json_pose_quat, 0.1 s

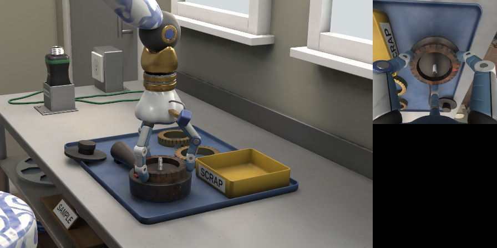R 472 7 61, 0 0 -100, -85 52 0, 92, tips 0 -54 147, 46 27 147, -47 27 147. Camera -73 -945 481, 51 81 -30, 85 -53 1
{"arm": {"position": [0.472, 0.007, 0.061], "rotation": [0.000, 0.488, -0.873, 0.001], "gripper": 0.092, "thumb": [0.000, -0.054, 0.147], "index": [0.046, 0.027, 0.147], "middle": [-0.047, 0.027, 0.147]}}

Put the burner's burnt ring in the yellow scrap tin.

{"arm": {"position": [0.473, 0.007, 0.074], "gripper": 0.077, "thumb": [0.000, -0.019, 0.139], "index": [0.001, 0.000, 0.130], "middle": [-0.001, 0.001, 0.130]}}
